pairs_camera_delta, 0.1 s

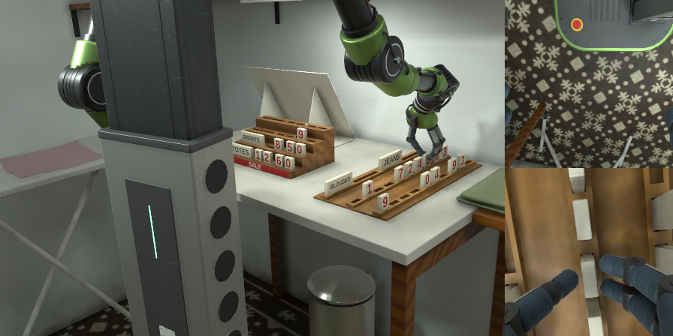R 515 -46 1505, 27 86 43, 65 17 -74, 18, tips 0 -18 146, 12 17 146, -12 17 147. L -200 198 1383, 8 94 34, -66 31 -69, 126, tips 0 75 145, 12 -74 147, -12 -74 147. Base. Camera 1398, -7 -94 -33

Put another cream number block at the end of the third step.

R: position x=+0 y=+7 z=+2 rotation rx=+0.1 ry=+0.0 rz=+0.0 grip=-8 thumb thumb_x=+0 thumb_y=+5 thumb_z=+0 index index_x=+0 index_y=-4 index_z=+0 middle middle_x=+0 middle_y=-5 middle_z=+0 | L: position x=+0 y=+0 z=+0
